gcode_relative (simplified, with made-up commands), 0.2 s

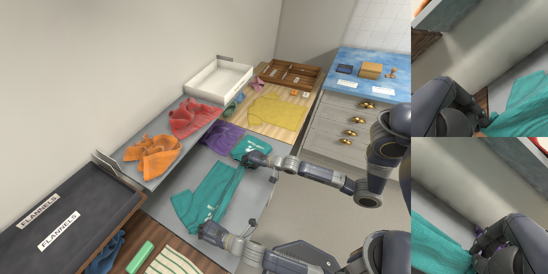R 528 -168 107, 53 0 -85, 85 0 53, 0, tips 17 49 120, 23 59 126, 5 55 125, -12 50 122, -28 52 109. L 529 215 106, 53 0 -85, -85 0 -53, 0, tips 13 -66 113, 20 -45 122, 4 -49 122, -13 -49 122, -28 -51 109. Base. Camera 299 446 978, 43 -56 -71, -84 -54 -8

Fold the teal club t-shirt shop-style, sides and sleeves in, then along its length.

T1 G91 G1 X-9.5 Y-0.2 Z-6.7
T2 G91 G1 X-9.1 Y0.2 Z-6.7
